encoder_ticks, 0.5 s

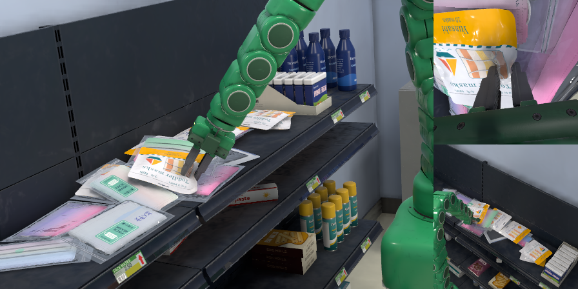R joints -27 3 -3 33 -5 1 -84, 571 239 37, 55 18 -82, -70 -43 -57, 20. Camera -266 1478 521, 50 -82 -27, -86 -50 -10
1744,2081,2010,2427,1986,2060,1096,20

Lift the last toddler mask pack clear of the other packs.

1745,2082,2011,2427,1983,2059,1094,12
